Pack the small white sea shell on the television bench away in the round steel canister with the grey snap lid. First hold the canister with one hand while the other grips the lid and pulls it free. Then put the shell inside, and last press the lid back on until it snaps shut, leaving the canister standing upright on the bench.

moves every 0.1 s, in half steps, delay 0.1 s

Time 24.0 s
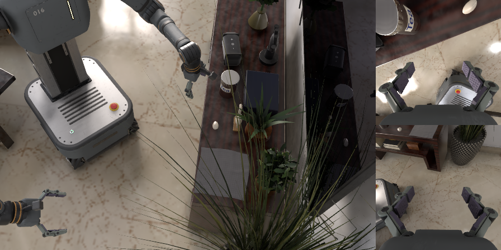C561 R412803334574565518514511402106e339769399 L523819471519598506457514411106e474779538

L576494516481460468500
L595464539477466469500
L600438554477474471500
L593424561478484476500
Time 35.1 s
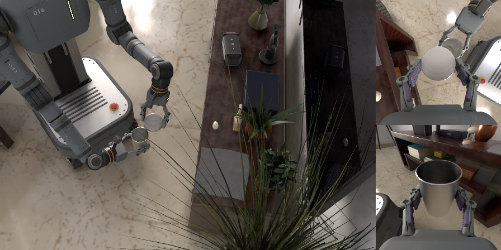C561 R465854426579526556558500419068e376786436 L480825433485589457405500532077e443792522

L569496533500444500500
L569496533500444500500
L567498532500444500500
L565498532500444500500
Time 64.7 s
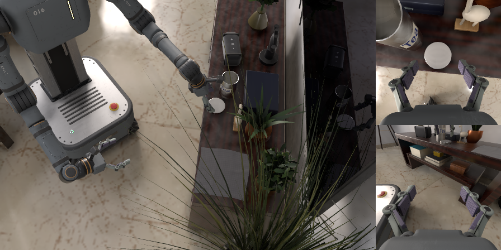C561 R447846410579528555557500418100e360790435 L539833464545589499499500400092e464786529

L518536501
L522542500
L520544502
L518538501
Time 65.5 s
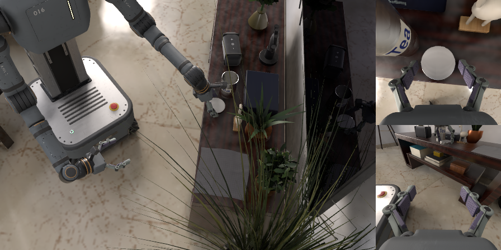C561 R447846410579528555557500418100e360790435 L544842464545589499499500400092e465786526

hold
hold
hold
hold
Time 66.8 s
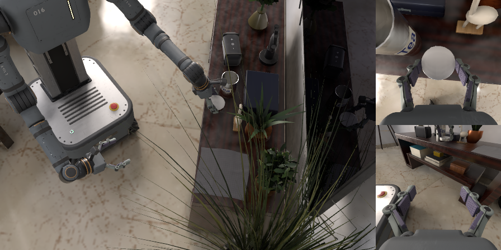C561 R447846410579528555558500418100e360790435 L542835464546589498497500400077e466786528

L477368541498514500500
L510380561500514500500
L544398575502514500500
L577428579
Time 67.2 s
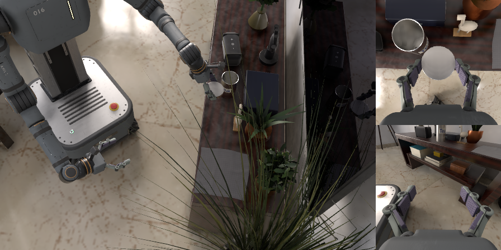C561 R447846410579527555558500418100e360790435 L540816470546588494490498400077e473778542

L596452576504508503500
L590480563
L573498546
L546506528500502500500
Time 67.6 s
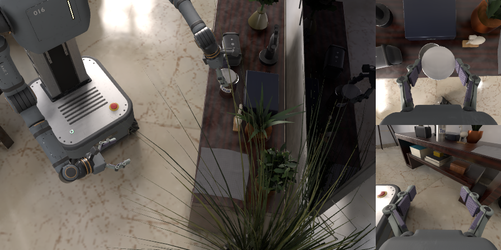C561 R447846410579528555557500418100e360790435 L553810481545589493486500401077e487757555

hold
hold
hold
hold
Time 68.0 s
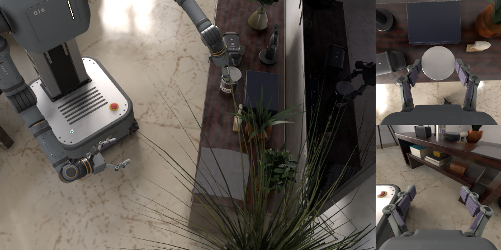C561 R447846410579528555557500418100e360790435 L558811483545589493485500401077e489754556

hold
L496506501
L493514503
L493522503
L493524503
L496524501
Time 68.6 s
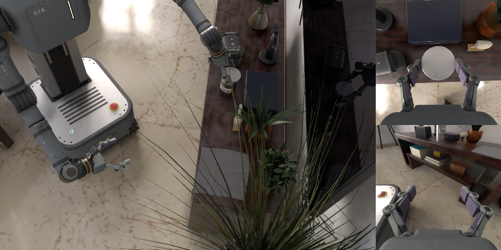C561 R447846410579528555557500418100e360790435 L557813484545589493485500401077e488755556

L498522502
L498522500
L500518500
L498512500
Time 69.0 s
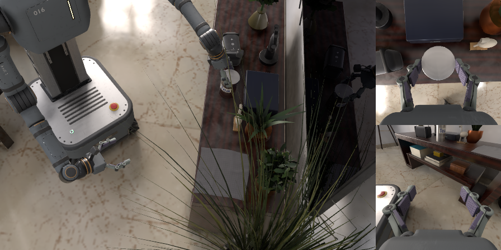C561 R447846410579528555557500418100e360790435 L557817484545589493485500401077e486759555

hold
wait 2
L500504502
L500498502500500500512
hold
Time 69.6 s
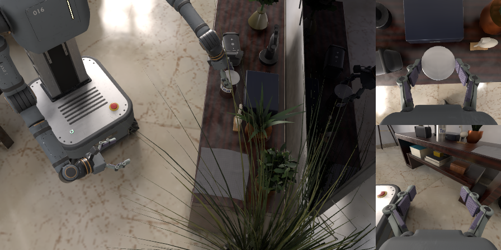C561 R447846410579527555557500418100e360790435 L557818484545589493485500401077e486760554

hold
hold
L498494500
hold
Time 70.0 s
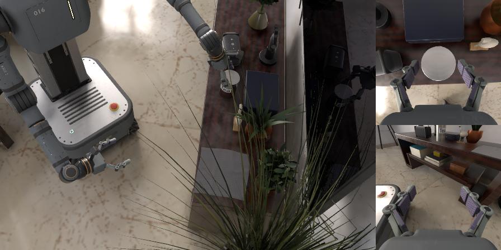C561 R447846410579528555557500418100e360790435 L557818484545589493485500401089e486759554

L498494500
L500482500
L502470500
L504458501
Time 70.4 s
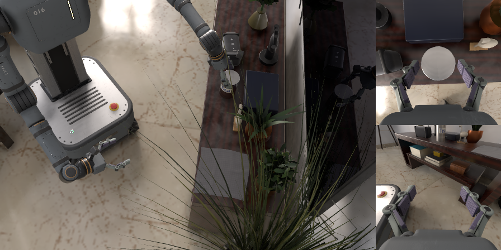C561 R447846410579528555557500418100e360790435 L557817484545589493485500401089e486759554

L504458499
L502466500
hold
hold
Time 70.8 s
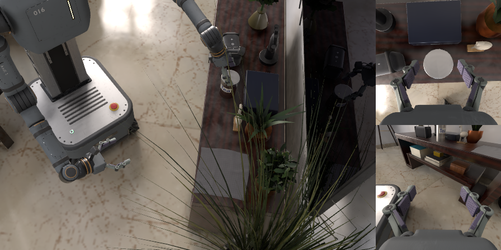C561 R447846410579528555557500418100e360790435 L558812484545589493485500401089e489754556

L498494500500500500460
L498496500500500498460
L498496500500500498460
L498498502500500500460
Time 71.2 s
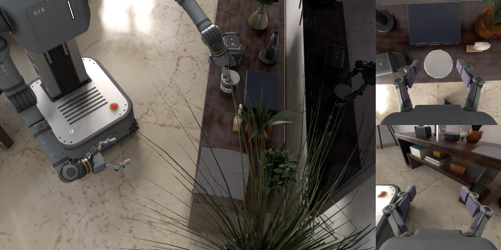C561 R447846410579528555557500418100e360790435 L558811484545589493485500401085e489754556

L498498502500500500468
hold
hold
hold
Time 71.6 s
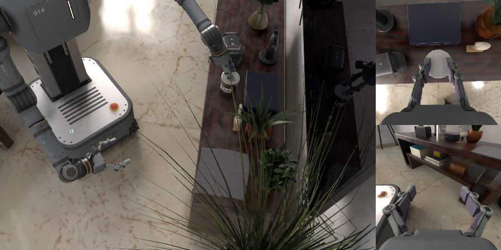C561 R447846410579528555557500418100e360790435 L558811484545589493485500401037e489754556

hold
L498504500
L498512500
L500520500
L498524500
L500524502
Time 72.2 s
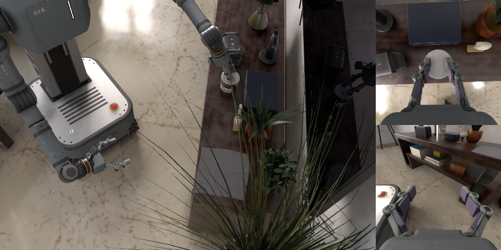C561 R447846410579528555557500418100e360790435 L558812483545589493485500401037e488755555

L500528502
L500528502
L500528502500500502497
L500526502499500504508
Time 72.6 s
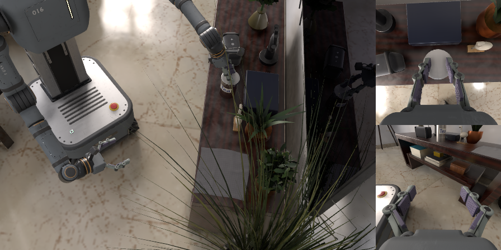C561 R446846410579527555557500418100e360790435 L558813483547588493485500401037e487758554

hold
hold
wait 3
L500510502499498504519
L502490502
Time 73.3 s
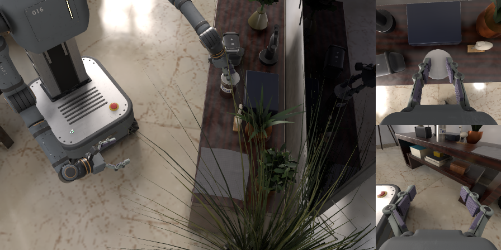C561 R446846410579527555557500418100e360790435 L558813483547588493485501401037e487758554

L510462502
L520436500498500502540
L525424496498500500540
L525432496498500500540
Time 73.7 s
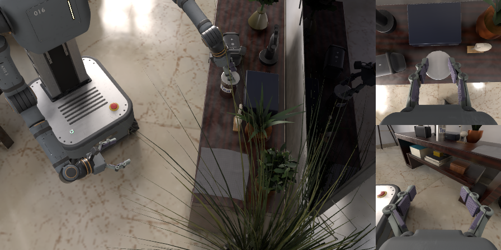C561 R447846410579528555557501418100e360790435 L560810483545589494485500401054e489754555

L519458497500500500533
hold
hold
hold
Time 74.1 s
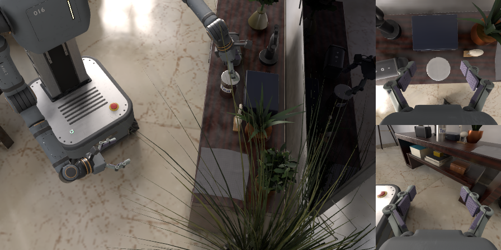C561 R447846410579528555557500418100e360790435 L563802483545589493485500401100e492750554

L498496502
hold
hold
hold
